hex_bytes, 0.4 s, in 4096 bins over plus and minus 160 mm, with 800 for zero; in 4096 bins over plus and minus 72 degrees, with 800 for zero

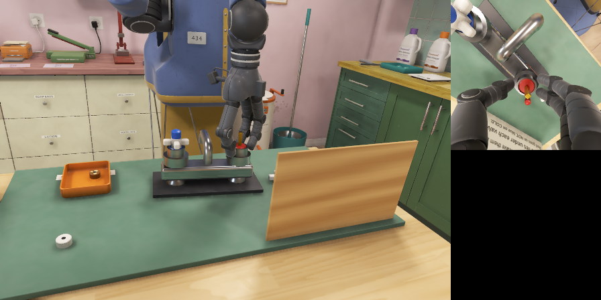R 50 294 689, 2 100 3, 56 -3 83, 43, tips 0 -34 176, 15 31 178, -15 32 178. Base. Camera 410, 3 41 91, 100 -6 0

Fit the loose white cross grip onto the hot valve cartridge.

7FC80379F800800800B39800800800800800800800800800800800800
